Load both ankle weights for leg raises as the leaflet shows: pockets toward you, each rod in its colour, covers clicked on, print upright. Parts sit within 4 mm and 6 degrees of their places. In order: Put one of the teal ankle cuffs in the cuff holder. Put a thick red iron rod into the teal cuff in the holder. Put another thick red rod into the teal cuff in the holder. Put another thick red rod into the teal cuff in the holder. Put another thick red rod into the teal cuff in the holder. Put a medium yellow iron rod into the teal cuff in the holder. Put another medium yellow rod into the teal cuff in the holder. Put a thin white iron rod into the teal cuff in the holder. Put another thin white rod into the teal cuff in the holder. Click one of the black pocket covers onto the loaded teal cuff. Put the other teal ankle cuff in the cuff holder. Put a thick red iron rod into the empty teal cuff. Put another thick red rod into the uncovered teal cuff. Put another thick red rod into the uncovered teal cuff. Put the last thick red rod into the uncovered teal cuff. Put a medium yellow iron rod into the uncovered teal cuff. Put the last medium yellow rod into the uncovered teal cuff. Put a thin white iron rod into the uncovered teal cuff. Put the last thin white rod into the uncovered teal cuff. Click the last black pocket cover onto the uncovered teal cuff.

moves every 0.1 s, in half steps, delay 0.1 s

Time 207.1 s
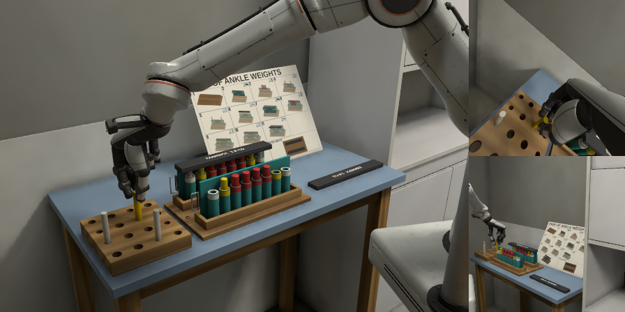C523 R444614473500600500436500577009t522550676i533580678m509581678r486557594l470555585e564510435

Rt500499500i500499500m500501500
Rt500504499i499498499m500499499r500500499l501500499
Rt500508497i499497498m500497498r500500496l501500496
Rt501509497i499496498
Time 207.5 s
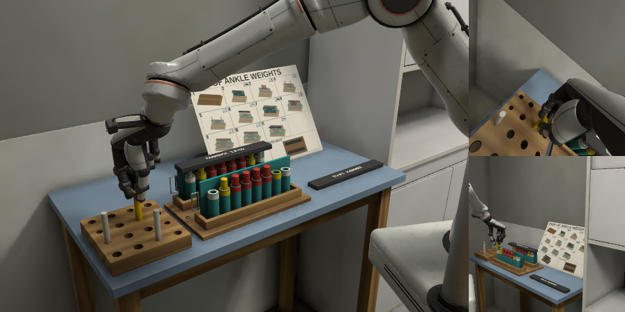C523 R444614473500600500436500577008t522550676i534578678m509580677r486557593l470555584e564510435

Rt501506498i499497499r500500496l501501496
Rt501506499r500500496l501501496
R502494500i499496499r500500496
R504476499r500501496l500501497
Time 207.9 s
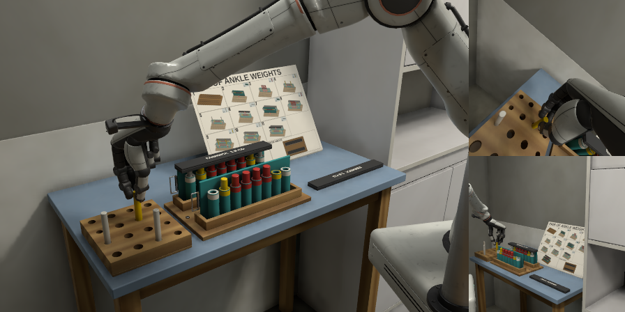C523 R445614473500600500436500577006t522551676i533578678m509580677r486557587l470557578e564510435

R504452499r500501496l500501497
R504422501t501508498m499496499r500501496l500501497
R511404502t501509497i499495498m499495498r499501496l500501497
R528398510t501509497l500501497
